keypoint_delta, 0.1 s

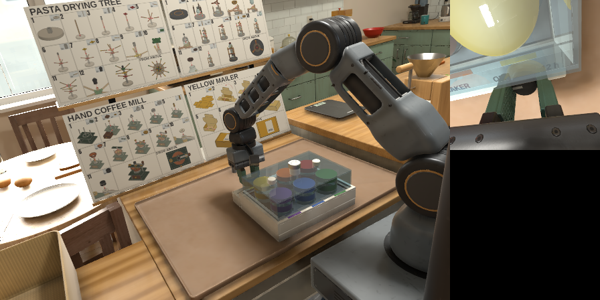R 9 476 841, 4 100 -9, -92 0 -39, 29. Base. Camera 552, -5 41 91, 99 13 0

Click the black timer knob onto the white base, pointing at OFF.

R499509501492500495509500504 B500500500
